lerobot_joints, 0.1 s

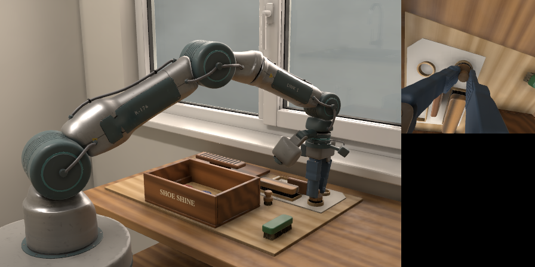R joints 19 58 60 -1 68 -108, 687 -233 49, -9 1 -100, -100 0 9, 18. Torso joints 66. Base. Camera -485 -916 578, 70 67 -26, 68 -73 -2
{"j1.pos": 19.1, "j2.pos": 57.6, "j3.pos": 59.7, "j4.pos": -1.4, "j5.pos": 67.6, "j6.pos": -108.4, "grip.pos": 20, "t1.pos": 66.3, "forward.pos": 0.0, "left.pos": 0.0, "turn_left.pos": 0.0}

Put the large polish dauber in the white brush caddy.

{"j1.pos": 19.1, "j2.pos": 57.7, "j3.pos": 59.6, "j4.pos": -1.4, "j5.pos": 67.7, "j6.pos": -108.4, "grip.pos": 33, "t1.pos": 66.3, "forward.pos": -0.1, "left.pos": 0.0, "turn_left.pos": 0.0}
